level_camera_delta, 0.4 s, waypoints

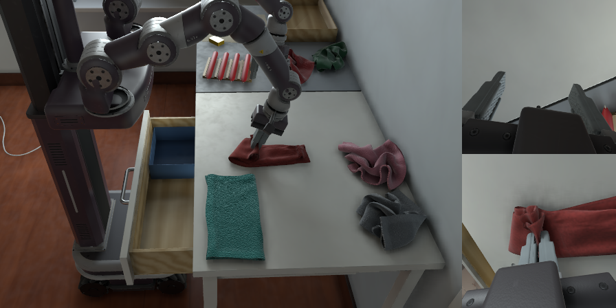R 95 838 964, -32 95 3, 95 32 -5, 7. L 138 779 1224, -13 95 -27, -85 3 52, 94. Base. Camera 1015, 1 67 74, 100 -2 0

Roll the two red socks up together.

R508496499500499492523 L500500500499499500499 B500500500
